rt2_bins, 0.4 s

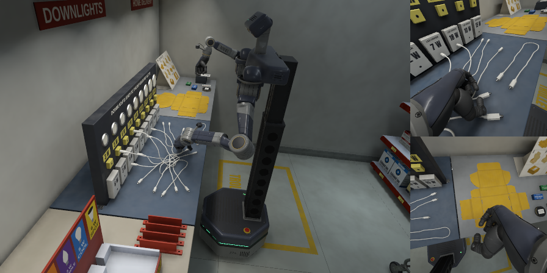R 356 -386 302, -27 51 -82, 69 -49 -53, 10, tips 17 29 106, 18 65 108, 6 43 75, -10 41 66, -21 39 59. L 377 147 24, -27 -38 -88, -82 57 0, 8, tips 17 -29 105, 19 -61 105, 7 -43 73, -10 -40 65, -21 -39 59. Base. Camera 227 1400 850, 3 -86 -50, -99 -8 8

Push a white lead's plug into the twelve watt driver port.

0 128 128 128 128 128 128 230 128 128 128 128 128 128 128 128 128 128 128 128 128 128 128 124 124 119 128 128 130 229 128 129 129 127 125 130 128 128 129 128 128 129 128 128 129 128 128 128
